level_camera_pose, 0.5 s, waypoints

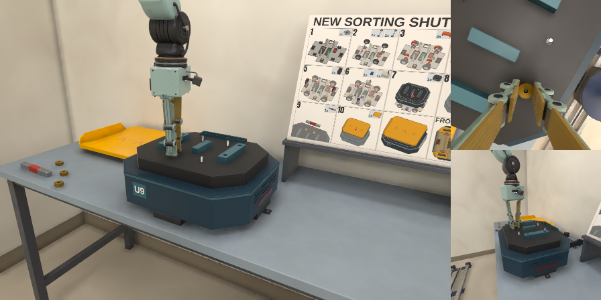R -149 321 895, 0 100 0, -17 0 -99, 27. Base. Camera 510, 1 34 94, 100 -3 0
R463580474500600500483500401027 B500500500

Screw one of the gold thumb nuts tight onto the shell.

R463580474500600500416500446013
